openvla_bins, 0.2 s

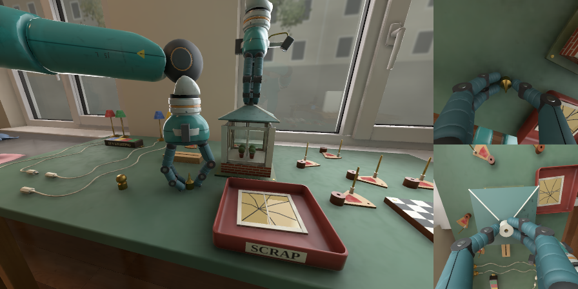R 89 -120 396, -1 96 27, -23 26 -94, 12, tips 0 -17 145, 12 10 146, -12 14 146. L -60 80 343, 0 95 30, 99 -4 13, 18, tips 0 18 145, 12 -17 147, -12 -17 146. Base. Head 7 17. Camera 196, 0 -96 -30

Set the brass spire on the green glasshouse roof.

128 132 129 128 128 128 1 128 128 128 128 128 128 128 128 128 128 128 128 128 128 128 22 128 125 128 128 131 128 128 131 128 128 128 128 128 128
